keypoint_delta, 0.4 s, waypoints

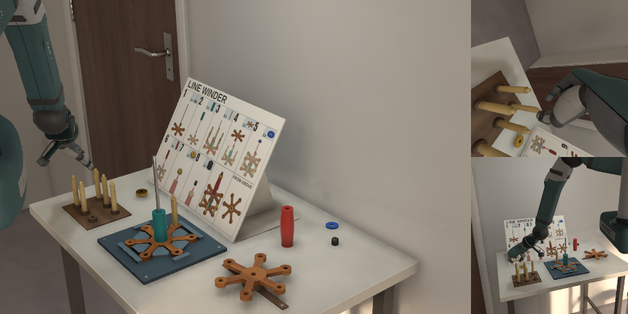R -393 661 1511, 47 82 34, -59 0 81, 14, tips 16 26 124, 15 68 126, 7 43 74. Camera 1538, -1 40 92, 100 3 0

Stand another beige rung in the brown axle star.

R516533516503501493499501501t500500501i500500500m500500500
